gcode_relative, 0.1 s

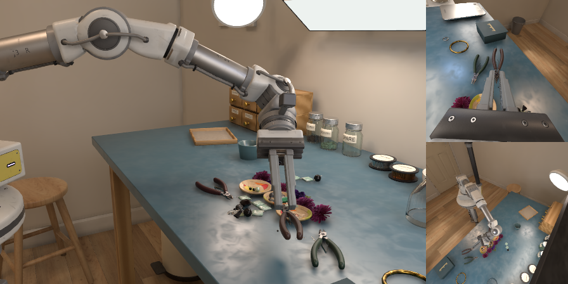R 676 103 59, 21 -78 -59, -96 -27 0, 10. Camera 746 -500 329, -29 92 -27, 95 30 -1

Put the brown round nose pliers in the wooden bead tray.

G91 G1 X-4.4 Y7.5 Z3.0 A0.0 B0.0 C0.0 S0.0
